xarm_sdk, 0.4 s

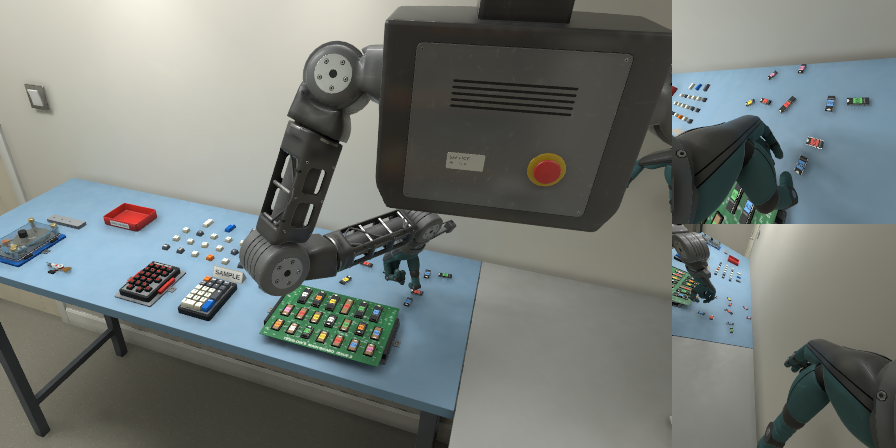R 352 -381 308, 1 -1 -100, 64 77 0, 96, tips 15 -12 123, 21 106 124, 4 106 125, -13 107 122. L 227 114 56, -24 -22 -95, -69 -65 32, 12, tips 18 -28 106, 17 -66 108, 6 -43 75, -10 -40 66. Base. Camera -721 81 803, 83 19 -52, 23 -97 1
right.set_servo_cartesian([352.4, -381.3, 307.8, 179.9, 0.6, 139.9])
right.set_gripper_position(850)
right.move_thumb(14.9, -12.0, 123.1)
right.move_index(21.1, 105.6, 124.2)
right.move_middle(4.0, 106.3, 125.3)
right.move_ring(-12.5, 106.7, 121.6)
left.set_servo_cartesian([226.9, 114.3, 56.2, 161.3, 0.3, -47.0])
left.set_gripper_position(105)
left.move_thumb(17.7, -27.9, 106.3)
left.move_index(17.5, -66.3, 107.7)
left.move_middle(6.5, -43.1, 74.5)
left.move_ring(-10.1, -40.4, 66.1)
base.move(0.0, 0.0, 0.0)

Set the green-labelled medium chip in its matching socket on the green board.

right.set_servo_cartesian([352.5, -381.6, 307.6, 179.9, 0.6, 140.0])
left.set_servo_cartesian([325.4, 50.5, 48.6, 169.2, -0.2, -75.4])
left.move_thumb(17.7, -27.6, 106.9)
left.move_index(17.2, -65.8, 107.5)
left.move_middle(6.6, -43.0, 74.8)
left.move_ring(-10.1, -40.4, 65.3)
